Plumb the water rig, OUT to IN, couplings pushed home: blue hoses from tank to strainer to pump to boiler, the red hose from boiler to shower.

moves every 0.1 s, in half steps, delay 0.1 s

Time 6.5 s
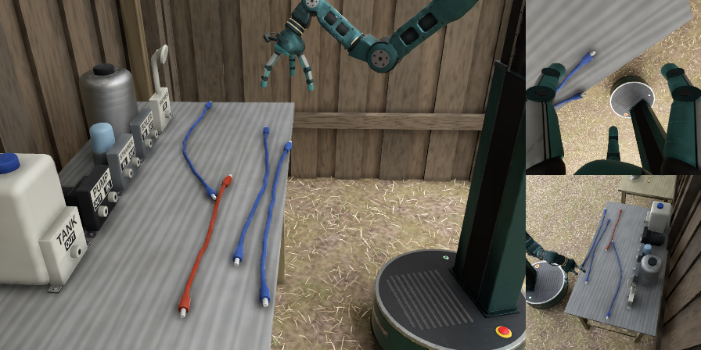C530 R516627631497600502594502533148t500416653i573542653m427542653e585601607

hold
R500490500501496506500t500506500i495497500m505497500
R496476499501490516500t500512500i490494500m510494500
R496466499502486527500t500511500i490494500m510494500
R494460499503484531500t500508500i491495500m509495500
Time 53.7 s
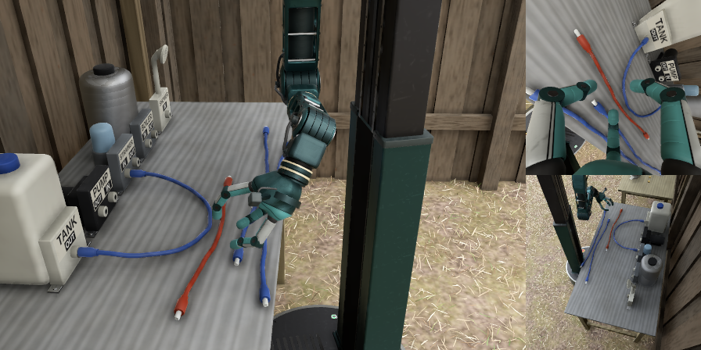C530 R480635447427567512481463591057t500463652i532518652m468518652e519591522

B491500454
R500500500 B490500449
B488501443
B487501438
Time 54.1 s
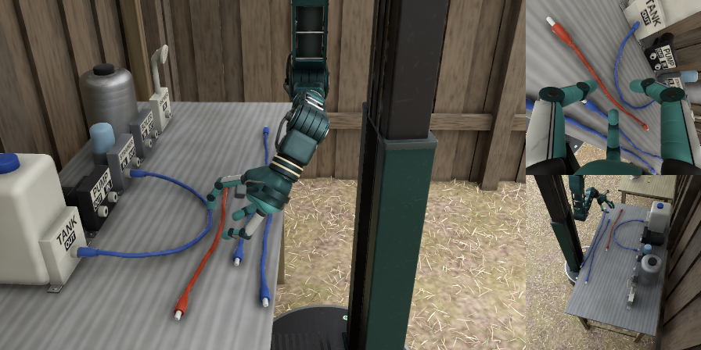C530 R475635457430567524496463593057t500463652i532518652m468518652e526591525

B487501434
B486501430
R500500502 B485501426
B484501422
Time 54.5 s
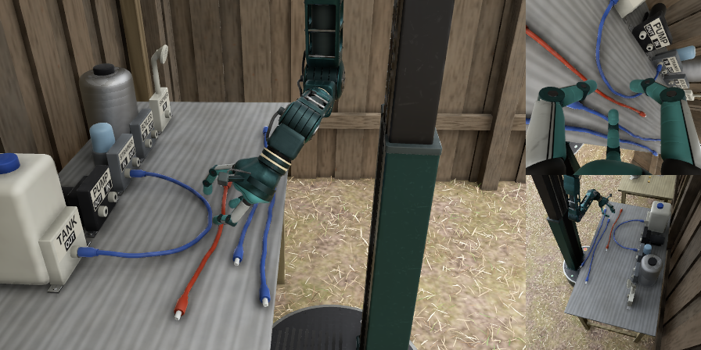C530 R473635470435567536513463592057t500463652i532518652m468518652e536591528

B483501419
B483501417
B483501416
B483502414
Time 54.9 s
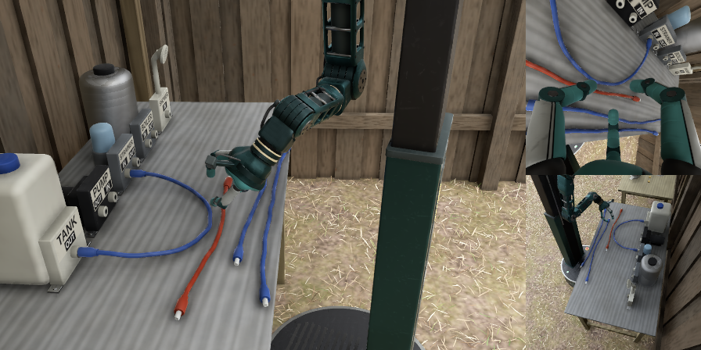C530 R473635487446567550534463586057t500463652i532518652m468518652e548591528

B482502413
B482502414
B483502416
B483502416
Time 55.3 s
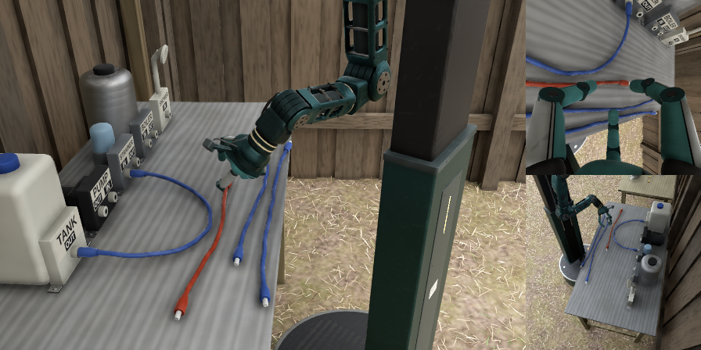C530 R477635504460567563555463575057t500463652i532518652m468518652e561591525

B483502417
B483502419
B484501423
B485501426
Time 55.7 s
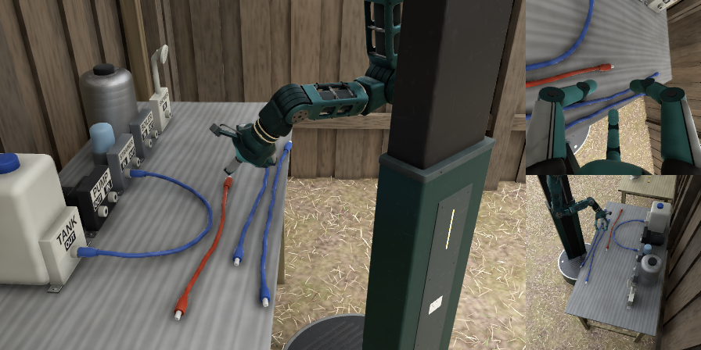C530 R486635519477567570572463559057t500463652i532518652m468518652e571591519

B486501429
B486501432
B487501438
B488501443
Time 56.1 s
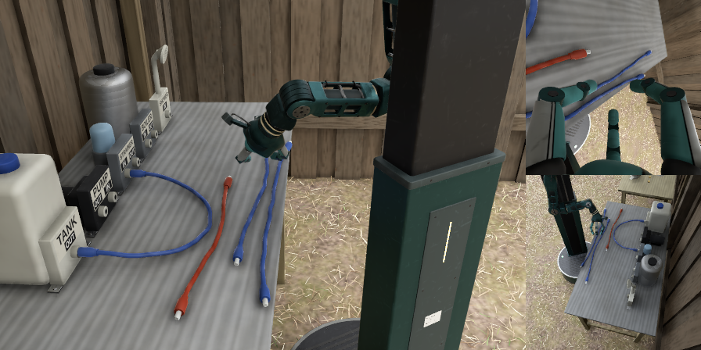C530 R497635531494567574584463541057t500463652i532518652m468518652e579591512

B490501447
B491501453
R498500500 B492501459
B493501466
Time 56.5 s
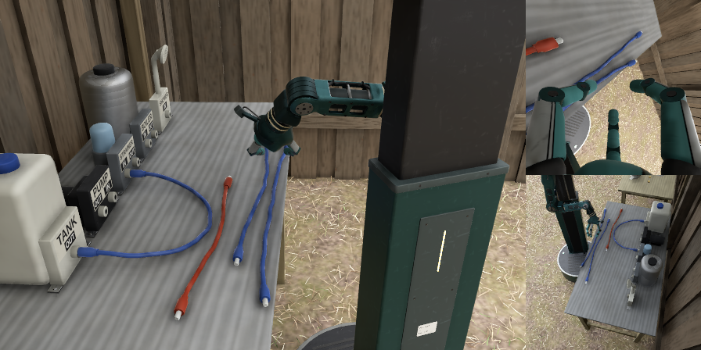C530 R505635537504567574589463528057t500463652i532518652m468518652e583591506

B494501472
B496501479
B497501485
B499501492
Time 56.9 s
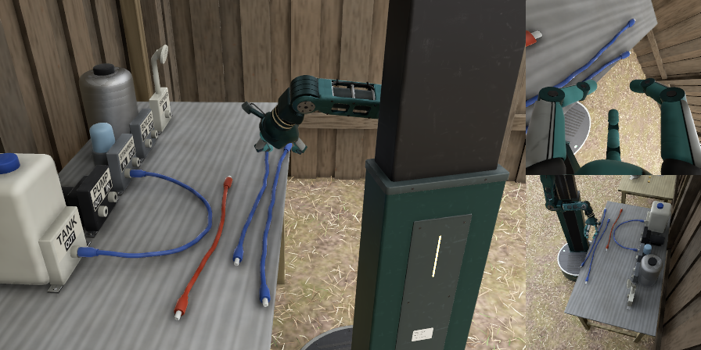C530 R509635539509567574590463522057t500463652i532518652m468518652e585591503

hold
hold
hold
hold
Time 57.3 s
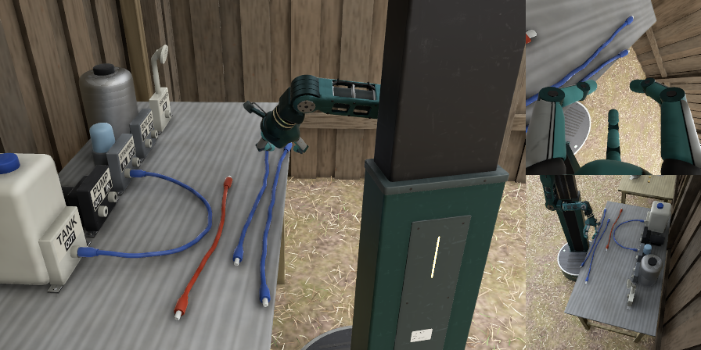C530 R509635539510567574590463522057t500463652i532518652m468518652e585591503

hold
R500504500 B500500500
R500518500e500518500
R500532500e500536500
